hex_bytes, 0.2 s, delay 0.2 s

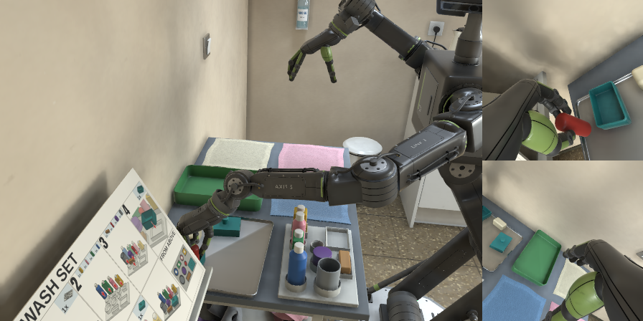R 206 381 1211, 0 100 0, -99 0 17, 96, tips 15 -12 123, 21 106 124, 4 106 125, -13 107 122, -28 104 102. L -111 715 859, -6 99 -11, 100 6 0, 21, tips 15 -28 124, 24 -64 125, 6 -64 125, -10 -42 57, -22 -41 51. Base. Camera 818, 0 47 88, 100 -1 0

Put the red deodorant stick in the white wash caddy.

80080080080080080000080080080080080080080080080080080080080080080085394C71B7E97F16F3F06800800800800800800800800800800800800800800800800800800
